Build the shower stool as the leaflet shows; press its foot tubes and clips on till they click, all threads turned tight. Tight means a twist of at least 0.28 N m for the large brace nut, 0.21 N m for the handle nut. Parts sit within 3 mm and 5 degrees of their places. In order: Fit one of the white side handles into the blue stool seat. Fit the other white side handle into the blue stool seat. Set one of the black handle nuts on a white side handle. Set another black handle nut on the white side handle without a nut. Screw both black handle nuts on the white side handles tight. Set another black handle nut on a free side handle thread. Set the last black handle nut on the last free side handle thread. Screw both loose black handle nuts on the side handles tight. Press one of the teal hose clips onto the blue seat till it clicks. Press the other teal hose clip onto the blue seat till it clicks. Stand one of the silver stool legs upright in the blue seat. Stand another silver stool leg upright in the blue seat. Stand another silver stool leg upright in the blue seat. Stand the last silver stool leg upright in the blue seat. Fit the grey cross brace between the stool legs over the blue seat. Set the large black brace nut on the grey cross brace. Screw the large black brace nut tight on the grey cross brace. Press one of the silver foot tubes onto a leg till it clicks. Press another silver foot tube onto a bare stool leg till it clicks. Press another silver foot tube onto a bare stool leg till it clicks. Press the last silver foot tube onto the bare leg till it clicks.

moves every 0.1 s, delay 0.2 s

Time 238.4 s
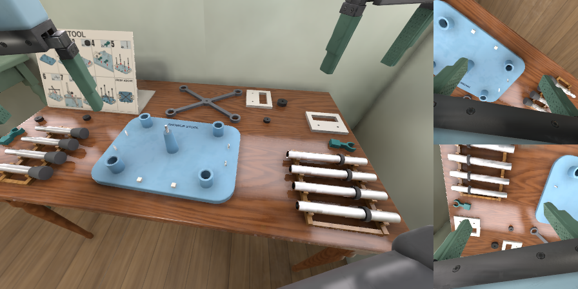C549 R557533322500600500403499476110e613486270 L441539302500600501403500476110e387507251

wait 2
R503499502501501501500
R507497504501503502500
R512495506502505503500
R516493509503507503500
R522492511504509504500
R528491513505511506500e516508488
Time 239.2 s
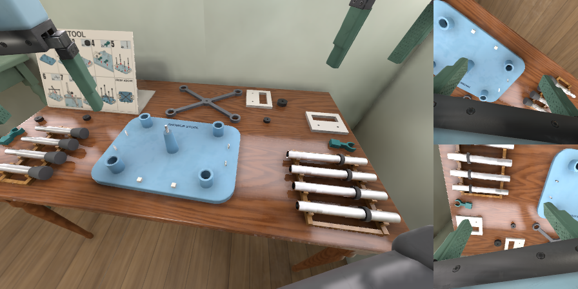C549 R561530325496600503402496482110e616487268 L441539302500600501403500476110e387507251

R533491513505512507500e518509485
R538491514506514508500e520513485
R542492514506516508500e522517485
R546494512505517509500e522519485
R548497510504518509500e521520485
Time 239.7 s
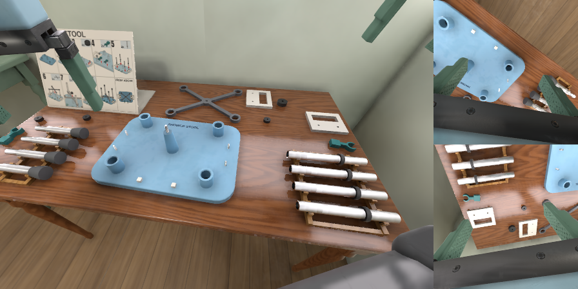C549 R579526332484598515402483505110e626494261 L441539301500600501403500476110e387507251

R549501509504518510500e521523486
R550504508503519510500e520525486
R550508506501519510500e518526488
R549512504500519510500e516526489
R546517504500519511500e515529491
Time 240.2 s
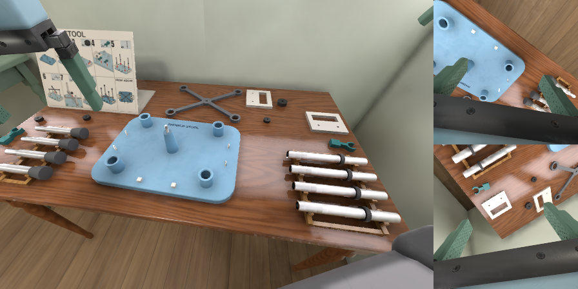C549 R606526337473592527414464536110e637507253 L441539301500600501403500476110e387507251

R542521504499519512500e514532494
R538526505497518512500e511532498
R533530506496517511500e509533501
R527534508495516511500
R521535510494514512500e503532507
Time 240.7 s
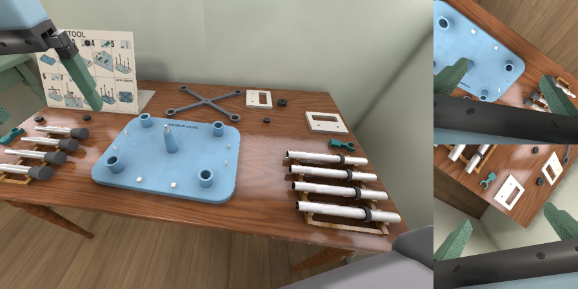C549 R628538340464587535440450563110e644524251 L441539301500600501403500476110e387507251

R514538512493513511500e501531512
R507539515492512510500e498530516
R499538517491511509500e497528519
R493539517490510508500e493525522 Le500499499
R487537518489509506500e491521524
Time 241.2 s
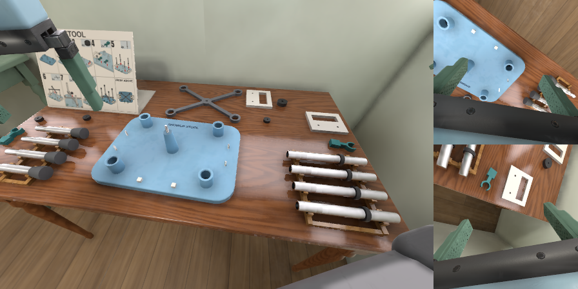C549 R634559347455583533468451581110e644541259 L441540302500600501403500476110e387507251

R482534519487508504500e488516527
R479531519487507502500e486512529
R477526517487506500500e485508527
R476522516487506498500e484504526
R476517515488506496500e484499526
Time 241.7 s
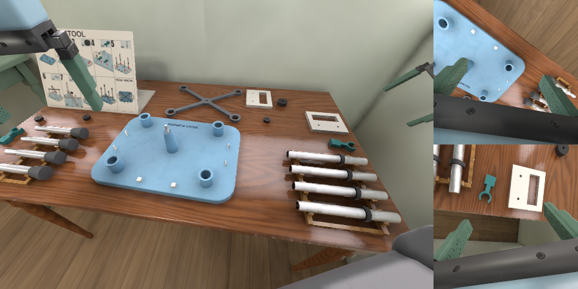C549 R624576357453586520483470594110e637549272 L441539301500600501403500476110e387506251

R477513515489506495500e483497525
R479508514490506493500e483494522
R482504513491505492500e482492522
R484500512493505491500e483491520
R486497511494506491500e484489518
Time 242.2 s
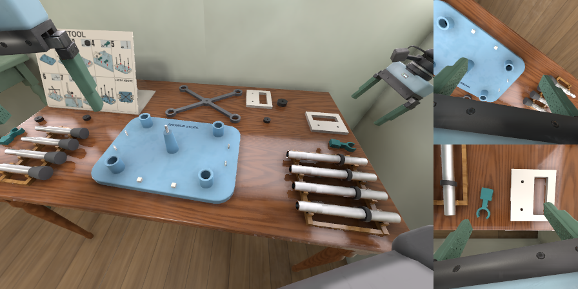C549 R613582364464593506492491599110e628546286 L441539301500600501403500476110e387507251

R489494511495506490500e484487516
R491491510496506490500e485486514
R493490509497506490500e486486513
R496489508498505491500e487487511
R497488507499505491500e489487508
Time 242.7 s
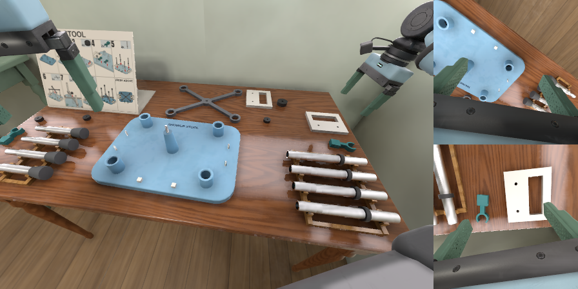C549 R607579370481598500502500600110e620540294 L441539302500600501403500476110e387507251

R498488506499505492500e490486506
R498489505499505493500
R500490504500504494500
R500491503500503495500
R500493502500502496500
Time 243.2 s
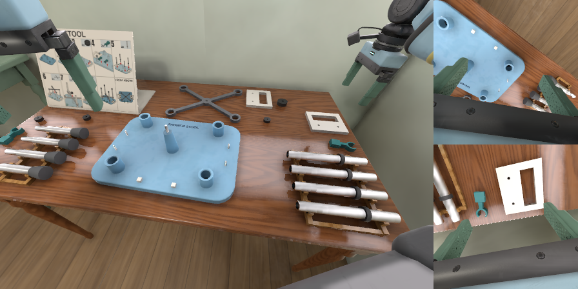C549 R606573373495600500511501599110e614534298 L441539301500600501403500476110e387506251

R500495502500502497500
R500497501
Re501495498
hold
hold
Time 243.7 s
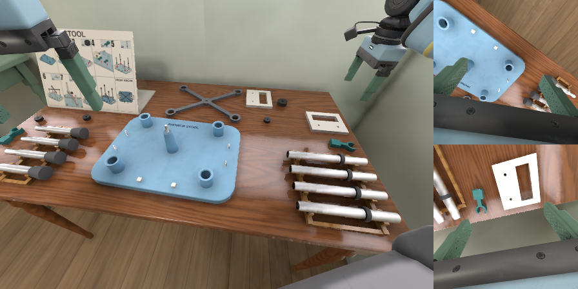C549 R606570374500600500514500599110e613532299 L441539301500600501403500476110e387506251

hold
R500516500
R501534500501500499471
R501549501
R501553501500500500473e505519498
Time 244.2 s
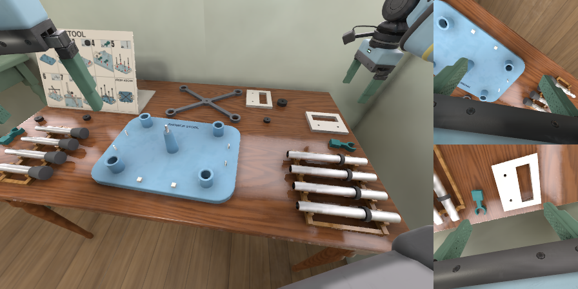C549 R606577374500600500514500599107e614535298 L441539301500600501403500476110e387507251

R500548500e503516498
R500537500e502513497
R500520500
R501506500
R500500500
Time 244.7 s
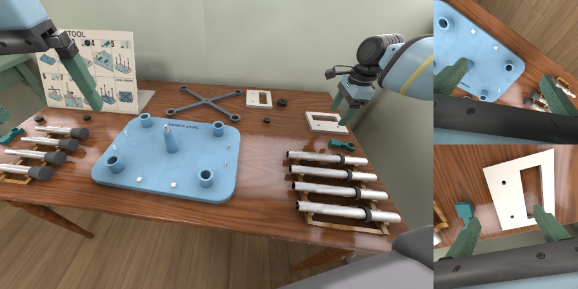C549 R606599374500600500514500599080e616543297 L441539302500600501403500476110e387507251

hold
R500501500
R499510503
R497519506500499499500
R497523506
R499522503
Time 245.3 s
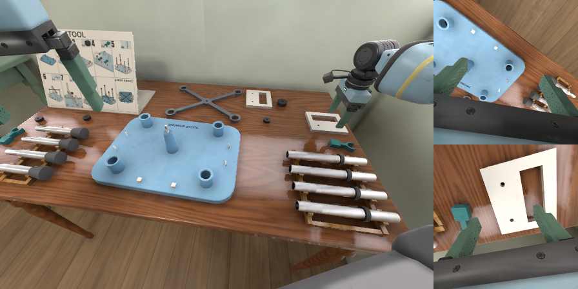C549 R605603375500600500514500599080e614545299 L441539302500600501403500476110e387507251

R500520501
R500516501
R500509500
R500503500
hold
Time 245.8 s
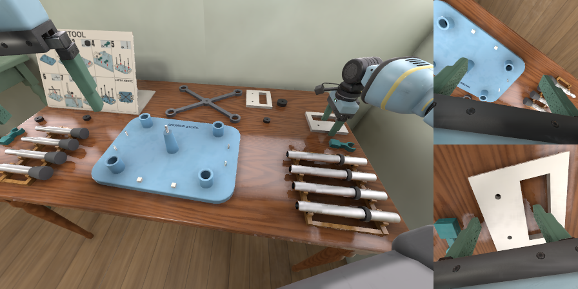C549 R605612376501600500514500599080e612549300 L441539302500600501403500476110e387507251

R500500500500500500460
R500500500500500500460
R500500500500500500460
R500500500500500500460
R500500500500500500490
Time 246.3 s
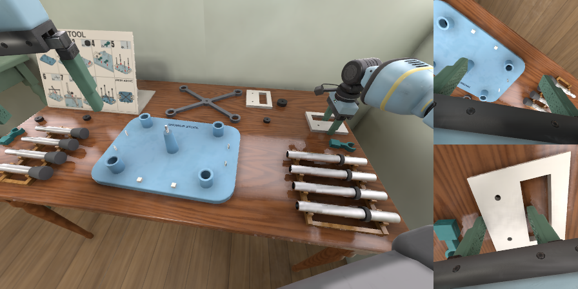C549 R605613376501600500514500599058e612549300 L441539302500600501403500476110e387507251

R500500500500500500490
R500500500500500500490
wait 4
R495486498500493500500
R489473495500485500500
R480471492500473501500
R473480489499463501500e507489495
R469484488499458500500
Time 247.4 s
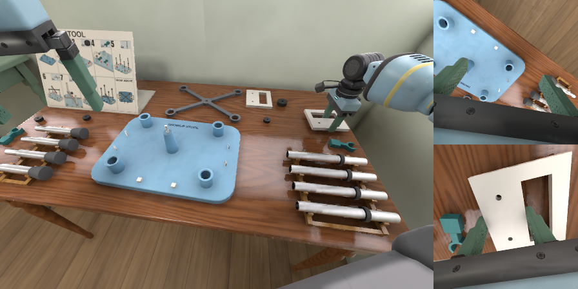C549 R602606375501600500498500600057e615546298 L441539302500600501403500476110e387507251

R468485487499458500500
R469485487499458500500
R469486488499458500500
R469487488499458500500e499493500
R469489487499458501500e497493503
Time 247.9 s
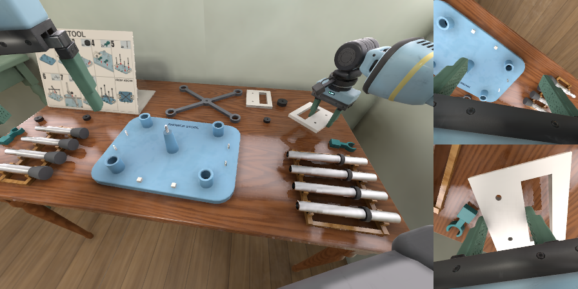C549 R586597368501600500429500570057e616543297 L441539301500600501403500476110e387507251

R469490487499458501500e497496502
R468492487499457500500e495497503
R468494488500457500500e493497505
R469495488500458500500
R470497487499458500500
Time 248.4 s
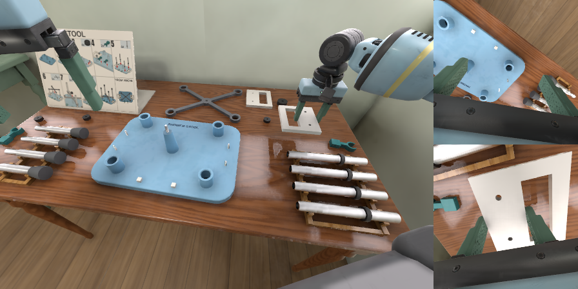C549 R569592360501600500400501498057e614540299 L441539302500600501403500476110e387506251

R469498487499458500500
R468499487499458500500
R469500488499458500500e489498507
R469501487499458500500e487497508
R469500487499458500500e486499508
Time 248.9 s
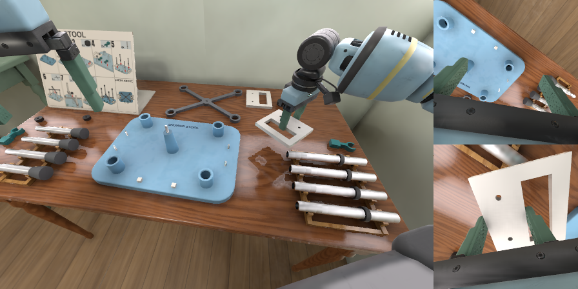C549 R552591353501600500431501428057e609540302 L441539302500600501403500476110e387507251

R469500488500458500500e485500508
R469501488499458500500e483500509
R469501487499458500500e482500509
R469501487499457500500e481501509
R469501487500457500500e481500508
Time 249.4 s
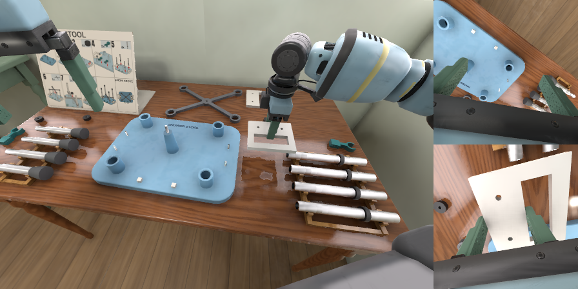C549 R536591346501600500502500400057e600540307 L441539301500600501403500476110e387507251

R469502487500458500500e480501508
R469502487499458500500e478500508
R469502487499458500500e479501507
R469501488500458500500e477501507
R471503488500459500500e478502506
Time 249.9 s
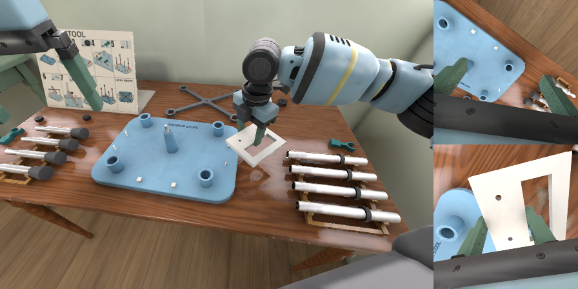C549 R519592339501600500572500431057e589540311 L441539301500600501403500476110e387507251

R477511490499468500500e483505504
R485518493499479500500
R493514497500490500500
hold
hold
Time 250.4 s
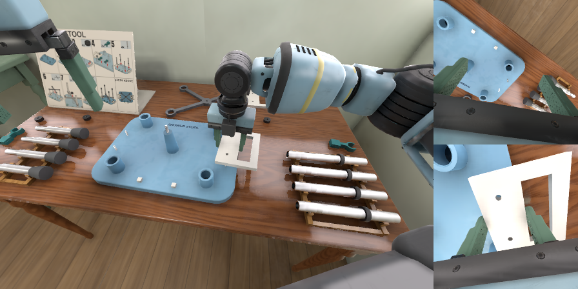C549 R507598334500600500598500482057e581543313 L441539302500600501403500476110e387507251

R500499500500500500500
hold
R500500500
R501502500
R501504500
R500506500
R500506501499500500500
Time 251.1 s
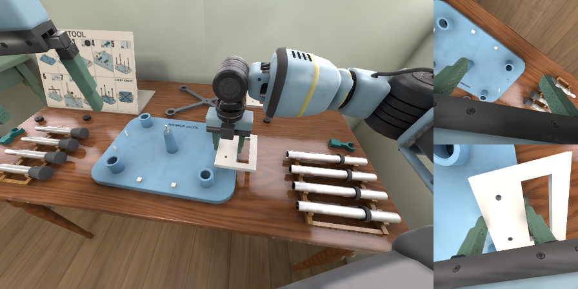C549 R507599334500600500598500482057e581544313 L441539302500600501403500476110e387507251

R500505501
R500505500
R500506500500499500500
R500506500
R500507500499500500500
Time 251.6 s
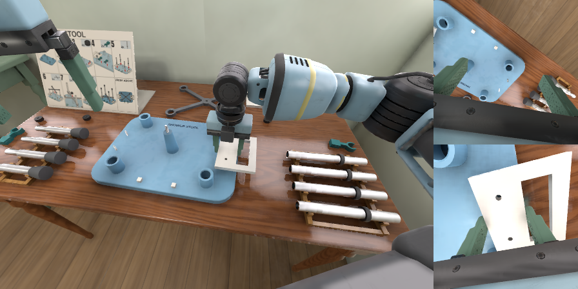C549 R507602334500600500598500482057e581545313 L441539302500600501403500476110e387507251

R500505500
R500505500
R500505501
R500505501
R500505500499499500500
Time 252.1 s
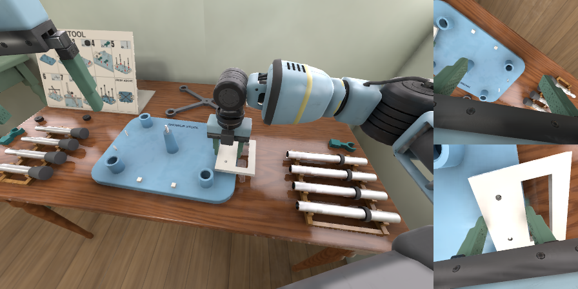C549 R507605335500600499599500483057e581547313 L441539302500600501403500476110e387507251

R500505500
R500504500
hold
hold
R500500500500500500500
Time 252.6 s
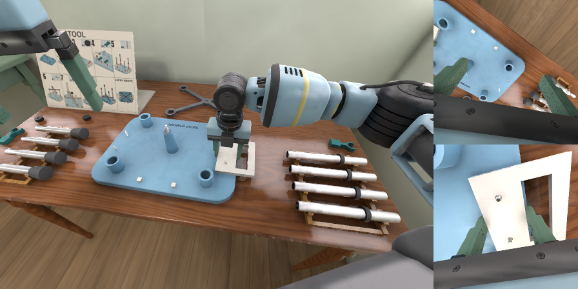C549 R507607335499600497599500484057e581548313 L441539302500600501403500476110e387507251

hold
hold
hold
R500500500500500500518
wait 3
R502494500500501499500
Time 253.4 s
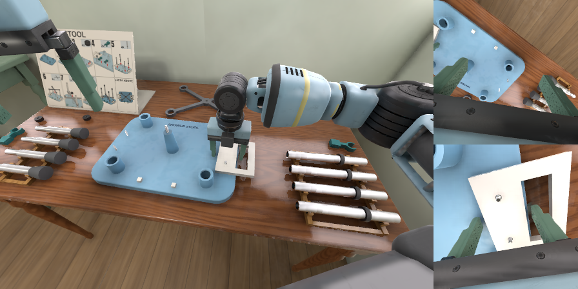C549 R507607335499600497599501484075e581548313 L441539302500600501403500476110e387507251

R506480501500504499500
R516472501501512500500
R535476501501526500500
R551484501500536500500e546491486
R558488502500540500500e550492481
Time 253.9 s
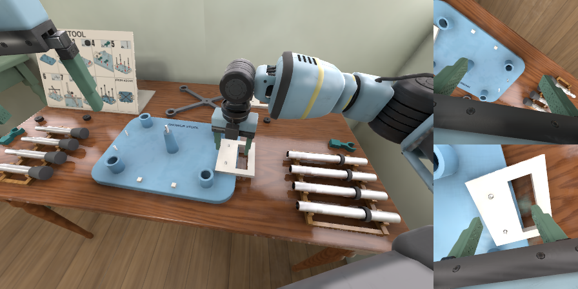C549 R515598335499600499594500465075e588545311 L441539302500600501403500476110e387507251

R558490502500541500500e548495478
R557491501500541500500e546497475
R557493501500541500500e543497473
R558494502500541499500
R557496502500541499503
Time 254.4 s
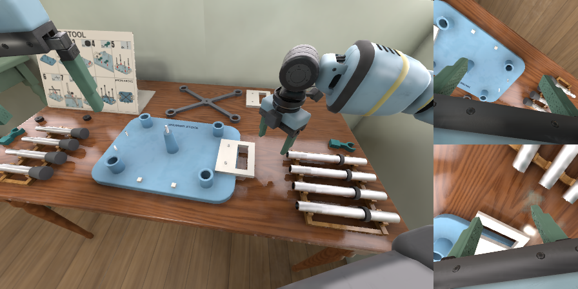C549 R546592336498600500544500410075e614542299 L441539302500600501403500476110e387507251

R557497501500541499500
R558498501500541499500
R558500502500541500500
R557501502500541500500
R557502501500540499500
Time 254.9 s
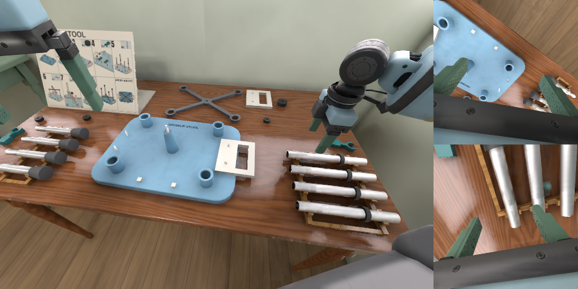C549 R576591338499600500469500405078e631542283 L441539302500600501403500476110e387507251

R557503501500540499500
R557505501500540499500
R557507501500540499503
R557508501500541499500
R557509501500541500500
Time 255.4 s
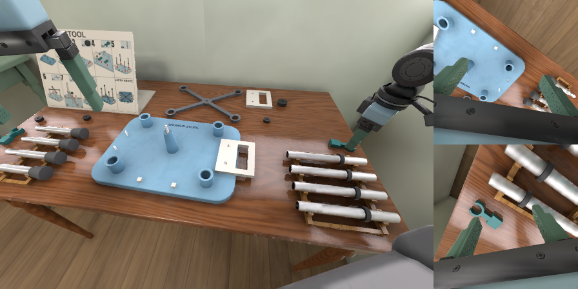C549 R607593339500600500412500452079e640543269 L441539302500600501403500476110e387507251

R557509501501540500500
R554509501500538499500
R545508501500532499500
R531506500500522499500
R515502500500511499500
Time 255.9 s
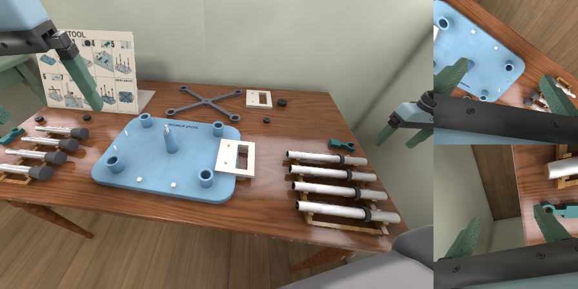C549 R636598340500600500402500521081e642543263 L441539302500600501403500476110e387507251

hold
hold
hold
R500500500
B501501500
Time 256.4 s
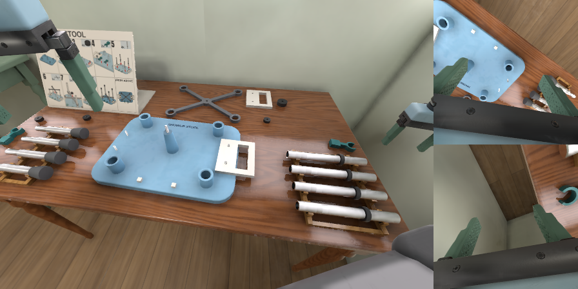C549 R639598340501600499405501530081e642543263 L441539302500600501403500476110e387507251

B506504502
B515508505
B525514508
R498501502500500500500 B533519510
B540523512
B546527514
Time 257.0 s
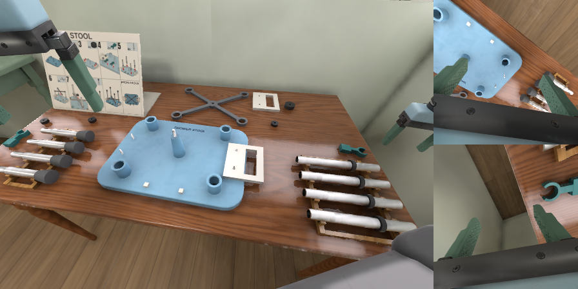C548 R639598340500600500405500530081e642543263 L441539302500600501403500476110e387507251

B551530516
B556533517
B558534518
B559535518
B559535518
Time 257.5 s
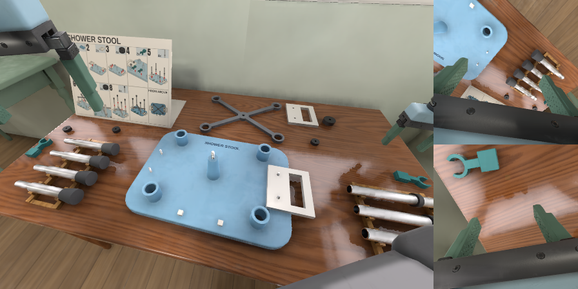C549 R639598340500600500405500530081e643543262 L441539302500600501403500476110e387507251

B558534518
B554532517
B550529516
B544526514
B538522512
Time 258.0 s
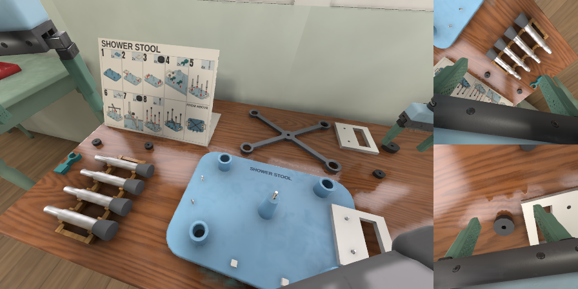C549 R639598339501600500405501530081e643543262 L441539302500600501403500476110e387507251

B530518509
B522513507
B514508504
hold
hold
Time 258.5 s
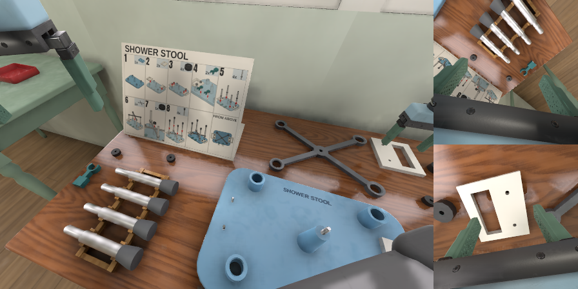C549 R640598339501600500405501530081e643543262 L441539302500600501403500476110e387507251

hold
hold
hold
hold
hold
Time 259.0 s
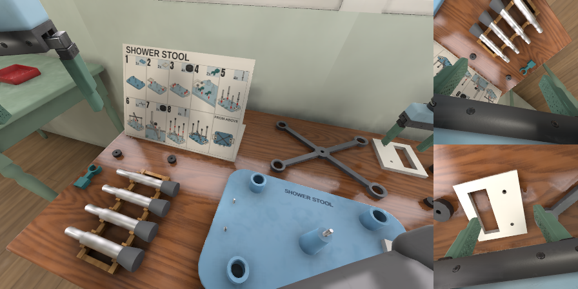C549 R639598340500600500405500530081e643543262 L441539302500600501403500476110e387507251

R500502500
R501510504
R501519507
R501524506
R501524503
R501521501
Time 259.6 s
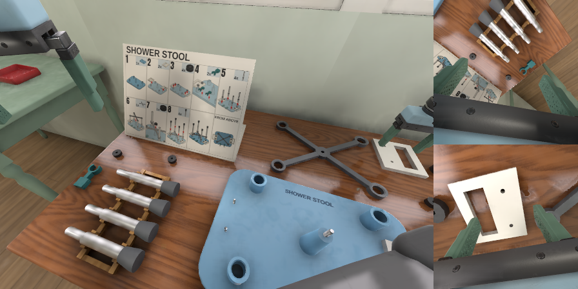C549 R640604341500600500405500530081e642544265 L441539302500600501403500476110e387507251

R500517500
R500510500
hold
hold
R500499500500500500460
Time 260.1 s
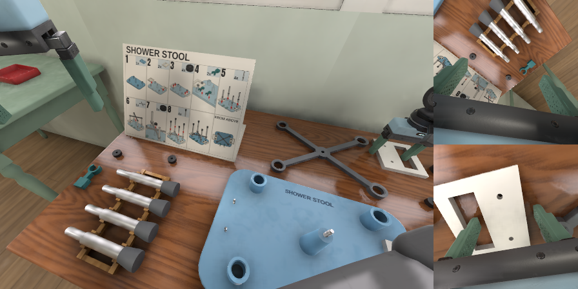C549 R640613342500600500405500530081e641546266 L441539302500600501403500476110e387507251

R500500500500500500460
R500500500500500500460
R500500500500500500460
R500500500500500500490
R500500500500500500490
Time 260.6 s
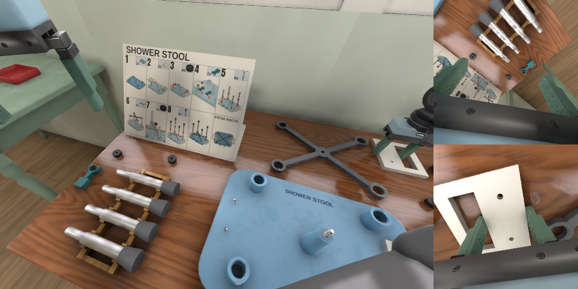C549 R640613342500600500405500530058e641546266 L441539302500600501403500476110e387507251

R500500500500500500490
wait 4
R494485500501494500500
R486472501501486500500
R476471502501474500500
R467478503501464500500
R462481504502460501500
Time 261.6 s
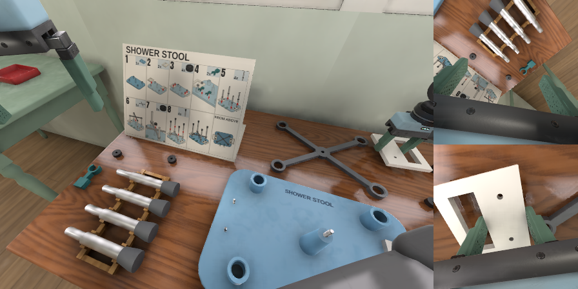C548 R634604342500600501400500510057e642545265 L441539302500600501403500476110e387507251

R461481504502459501500
R461482503502458501500
R461482503501458502500
R461482503501459502500e494497513
R461481503501459502500e493497513
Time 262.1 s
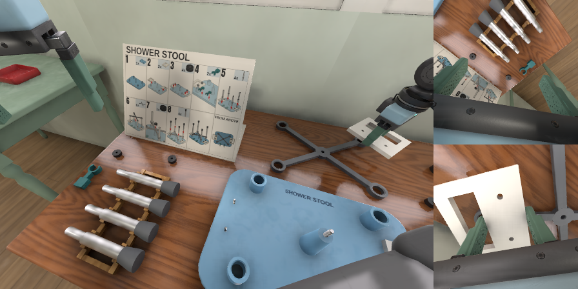C549 R614594344496600504422500438057e640544268 L441539302500600501403500476110e387507251

R461481502501458502500e491498516
R461482502501458502500e489497519
R461482502501459503500
R462482502500459503500
R462482502499458503500
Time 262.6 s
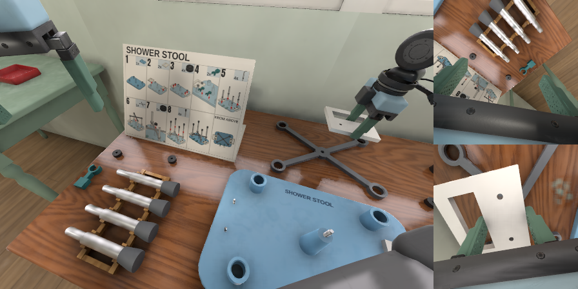C549 R593584345490600501487500401057e635543277 L441539302500600501403500476110e387507251

R463483502499460502500
R468485501500466502500
R475488500500473502500e487494514
R486493500500485501500
hold
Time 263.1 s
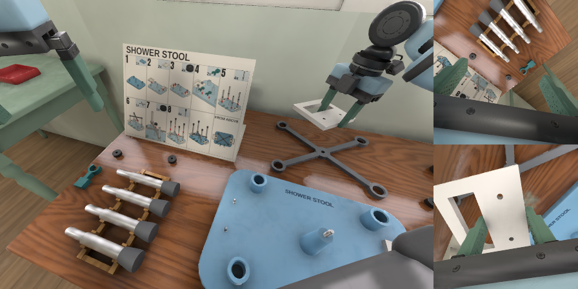C549 R575576345488599493552500415057e626541288 L441539302500600501403500476110e387507251

hold
hold
R486503490500496500500
R471506479501492499500
R458509471502488498500
